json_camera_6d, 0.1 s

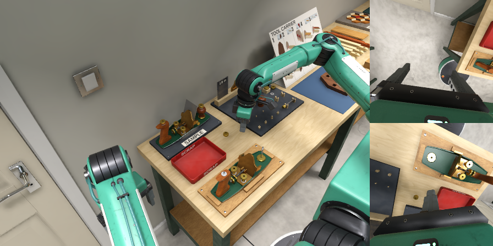R 223 21 1042, 3 76 65, -34 62 -71, 0. L -134 238 690, 9 72 69, 72 -52 46, 110. Base. Camera 894, -9 -72 -69
{"right": {"position": [0.223, 0.021, 1.042], "rotation": [0.940, 0.196, -0.278, -0.338, 0.622, -0.706], "gripper": 0.000}, "left": {"position": [-0.134, 0.238, 0.690], "rotation": [-0.693, -0.450, 0.563, 0.715, -0.525, 0.462], "gripper": 0.110}, "base": [0.000, 0.000, 0.000]}

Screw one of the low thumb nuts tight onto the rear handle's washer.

{"right": {"position": [0.221, 0.012, 1.063], "rotation": [0.816, 0.378, -0.436, -0.574, 0.455, -0.680], "gripper": 0.000}, "left": {"position": [-0.134, 0.238, 0.691], "rotation": [-0.694, -0.450, 0.562, 0.715, -0.524, 0.462], "gripper": 0.110}, "base": [0.000, 0.000, 0.000]}
